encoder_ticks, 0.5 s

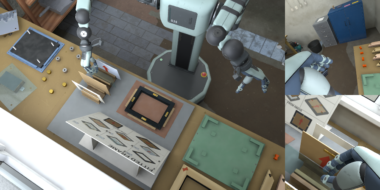R joints 143 76 36 111 45 -3 -41, 491 -329 135, -1 39 -92, 99 -11 -6, 4, tips 13 30 104, 20 46 106, 5 46 106, -8 34 55. L joints 168 4 8 98 77 -39 63, 439 385 384, 38 18 -90, 43 -90 0, 81, tips 13 10 103, 18 -89 104, 3 -89 105, -11 -90 102. Torso joints 680. Base. Camera 934 213 1265, -33 -21 -92, -41 91 -6
3679,2917,2461,3314,2563,2013,1581,4,13,30,104,20,46,106,5,46,106,-8,34,55,3963,2089,2143,3163,2920,1601,2770,81,13,10,103,18,-89,104,3,-89,105,-11,-90,102,680,0,0,2048

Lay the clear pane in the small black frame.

3691,2917,2465,3314,2576,2007,1584,0,13,40,102,19,38,104,5,40,103,-8,34,54,3963,2089,2143,3163,2920,1601,2770,81,13,10,103,18,-89,104,3,-89,105,-11,-90,102,680,0,0,2048
